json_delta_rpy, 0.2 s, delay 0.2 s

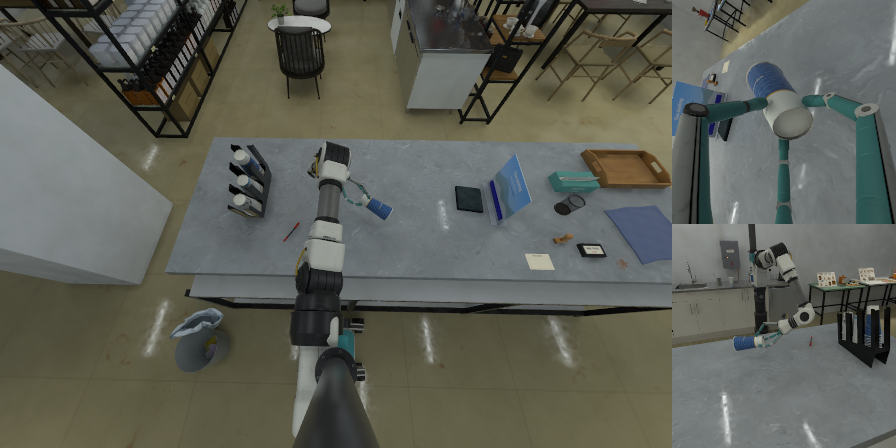R -165 -720 1051, -73 42 -54, 47 -27 -84, 54, tips 0 -31 198, 30 16 199, -30 17 199. Base. Head -89 63. Camera -28 -78 2038, 1 -45 -89, -100 -2 0

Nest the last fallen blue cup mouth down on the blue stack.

{"arm": {"position": {"x": 0.6, "y": -0.9, "z": 0.3}, "grip": 0.22, "thumb": {"thumb_x": -1.0, "thumb_y": -1.3, "thumb_z": 0.2}, "middle": {"middle_x": 0.0, "middle_y": 1.0, "middle_z": 0.6}}}
